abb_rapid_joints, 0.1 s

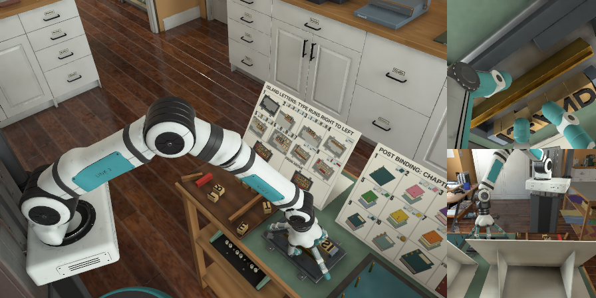R joints 16 53 87 20 29 -54, 690 -138 42, 24 10 -97, 90 36 26, 46, tips 0 -30 147, 113 -37 129, 18 25 147, -19 26 147, -112 -37 130. Torso joints 727. Base. Camera 287 -684 1057, 21 70 -68, 94 -33 -5
MoveAbsJ [16.1,53.3,87.4,19.5,29.1,-54.1], vmax, fine, tool0;
g_MoveTo 45.8;
Set_thumb [0.0,-29.9,146.7];
Set_index [112.6,-36.9,128.8];
Set_middle [17.9,25.1,147.0];
Set_ring [-18.5,26.1,147.3];
Set_little [-112.4,-36.6,129.6];
Set_torso [727.1];
Set_base [0.0,0.0,0.0];

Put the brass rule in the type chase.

MoveAbsJ [17.9,52.3,91.7,39.8,23.1,-75.0], vmax, fine, tool0;
g_MoveTo 44.7;
Set_thumb [0.0,-30.0,146.7];
Set_index [112.3,-36.1,128.9];
Set_middle [17.8,24.4,146.4];
Set_ring [-17.5,25.1,147.0];
Set_little [-112.0,-36.1,130.1];
